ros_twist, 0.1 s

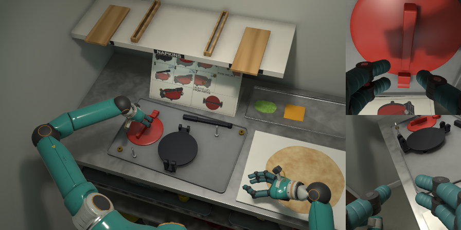R 457 -68 194, -15 87 -47, 97 5 -23, 28, tips 0 -23 145, 12 22 147, -12 22 147. L 499 488 77, 41 7 -91, -17 99 0, 29, tips 0 24 146, 12 -23 147, -12 -22 146. Base. Camera -139 -324 1374, 45 44 -78, 63 -77 -7

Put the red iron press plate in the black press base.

right_twist: {linear: {x: 0.000, y: 0.000, z: 0.000}, angular: {x: 0.00, y: 0.00, z: 0.00}}
right_gripper: {position: 0.028}
right_thumb: {thumb_x: 0.000, thumb_y: 0.000, thumb_z: 0.000}
right_index: {index_x: 0.000, index_y: 0.000, index_z: 0.000}
right_middle: {middle_x: 0.000, middle_y: 0.000, middle_z: 0.000}
left_twist: {linear: {x: -0.019, y: -0.001, z: -0.025}, angular: {x: -0.01, y: 0.16, z: 0.00}}
left_gripper: {position: 0.026}
left_thumb: {thumb_x: 0.000, thumb_y: -0.031, thumb_z: -0.010}
left_index: {index_x: 0.000, index_y: 0.024, index_z: -0.004}
left_middle: {middle_x: 0.000, middle_y: 0.027, middle_z: -0.002}
cmd_vel: {linear: {x: 0.000, y: 0.000}, angular: {z: 0.00}}
